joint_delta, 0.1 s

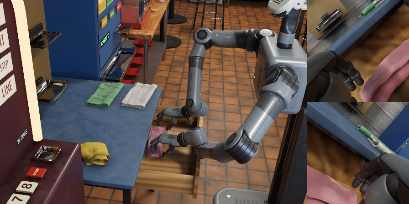R joints 85 31 -119 101 -160 80 -43, 534 -100 688, 38 -10 -92, 89 -23 40, 32, tips 16 23 123, 26 71 125, 6 71 125, -15 71 121. L joints 34 56 -85 104 -32 -49 108, 527 109 678, 38 -6 -92, -90 20 -38, 32, tips 17 -23 124, 26 -71 124, 6 -71 124, -15 -71 121. Torso joints 572. Base. Camera 400 1498 1705, 10 -87 -48, -99 -14 3

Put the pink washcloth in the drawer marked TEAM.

R490493498479496486498501t500499500i500500500m500500500r500501500 L498487502474495514507501t500500500i500500500m500500500r500499500 B500500501
